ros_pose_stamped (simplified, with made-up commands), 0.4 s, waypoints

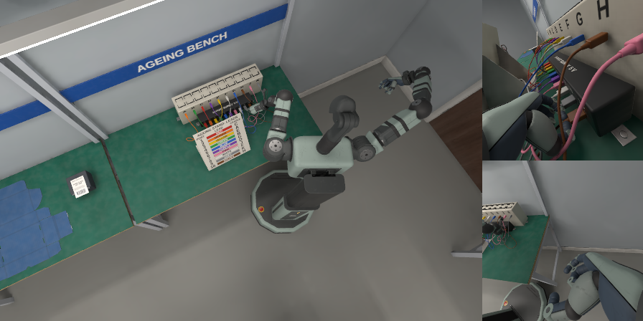R 452 -427 1152, -53 60 -59, 82 19 -54, 25, tips 13 13 90, 13 66 91, 5 37 62, -8 33 55. L 513 286 832, 37 21 -90, 49 -87 0, 0, tips 15 -30 91, 17 -44 92, 6 -37 54, -8 -36 48. Base. Camera -375 405 2523, 30 -3 -95, -2 -100 2
right_pose: {position: {x: 0.4515, y: -0.4269, z: 1.1517}, orientation: {x: -0.636, y: -0.626, z: -0.025, w: 0.450}}
right_gripper: {position: 0.0253}
right_thumb: {thumb_x: 0.0134, thumb_y: 0.0134, thumb_z: 0.0902}
right_index: {index_x: 0.0132, index_y: 0.0662, index_z: 0.0915}
right_middle: {middle_x: 0.0048, middle_y: 0.0365, middle_z: 0.0619}
right_ring: {ring_x: -0.0081, ring_y: 0.0333, ring_z: 0.0552}
left_pose: {position: {x: 0.5126, y: 0.2856, z: 0.8321}, orientation: {x: -0.944, y: -0.248, z: -0.212, w: 0.055}}
left_gripper: {position: 0.0000}
left_thumb: {thumb_x: 0.0147, thumb_y: -0.0303, thumb_z: 0.0906}
left_index: {index_x: 0.0173, index_y: -0.0441, index_z: 0.0918}
left_middle: {middle_x: 0.0058, middle_y: -0.0374, middle_z: 0.0538}
left_ring: {ring_x: -0.0082, ring_y: -0.0355, ring_z: 0.0482}
base: {forward: 0.0000, left: 0.0000, turn_left: 0.000}

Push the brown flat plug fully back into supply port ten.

right_pose: {position: {x: 0.4514, y: -0.4269, z: 1.1518}, orientation: {x: -0.637, y: -0.626, z: -0.025, w: 0.450}}
right_gripper: {position: 0.0255}
right_thumb: {thumb_x: 0.0137, thumb_y: 0.0131, thumb_z: 0.0904}
right_index: {index_x: 0.0132, index_y: 0.0663, index_z: 0.0915}
right_middle: {middle_x: 0.0052, middle_y: 0.0359, middle_z: 0.0613}
right_ring: {ring_x: -0.0082, ring_y: 0.0337, ring_z: 0.0549}
left_pose: {position: {x: 0.5123, y: 0.2856, z: 0.8326}, orientation: {x: -0.944, y: -0.247, z: -0.213, w: 0.055}}
left_gripper: {position: 0.0118}
left_thumb: {thumb_x: 0.0146, thumb_y: -0.0227, thumb_z: 0.0902}
left_index: {index_x: 0.0149, index_y: -0.0566, index_z: 0.0914}
left_middle: {middle_x: 0.0048, middle_y: -0.0366, middle_z: 0.0621}
left_ring: {ring_x: -0.0081, ring_y: -0.0339, ring_z: 0.0557}
base: {forward: 0.0001, left: -0.0001, turn_left: 0.000}
